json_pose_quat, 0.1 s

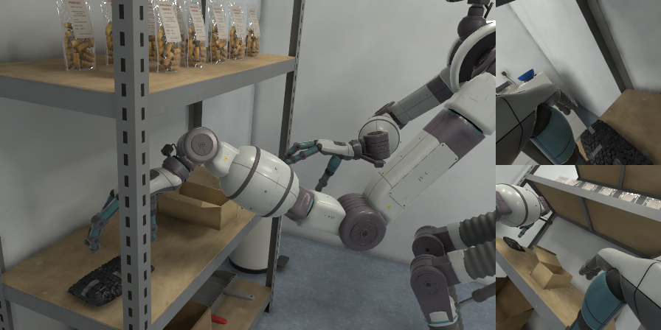R 566 83 126, 57 30 -77, 68 36 64, 119, tips 21 -14 152, 30 130 154, 6 130 154. L 800 682 126, 13 24 -96, -36 -89 -27, 119, tips 21 14 152, 30 -130 153, 5 -131 155. Camera 274 1335 601, 34 -88 -34, -92 -39 7
{"right": {"position": [0.566, 0.083, 0.126], "rotation": [0.178, 0.484, 0.807, 0.290], "gripper": 0.119, "thumb": [0.021, -0.014, 0.152], "index": [0.030, 0.130, 0.154], "middle": [0.006, 0.130, 0.154]}, "left": {"position": [0.800, 0.682, 0.126], "rotation": [0.129, -0.972, 0.192, -0.041], "gripper": 0.119, "thumb": [0.021, 0.014, 0.152], "index": [0.030, -0.130, 0.153], "middle": [0.005, -0.131, 0.155]}}

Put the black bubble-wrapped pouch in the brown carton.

{"right": {"position": [0.566, 0.083, 0.125], "rotation": [0.177, 0.482, 0.807, 0.290], "middle": [0.006, 0.130, 0.155]}, "left": {"position": [0.821, 0.682, 0.107], "rotation": [0.112, -0.989, 0.090, -0.020], "middle": [0.005, -0.130, 0.155]}}
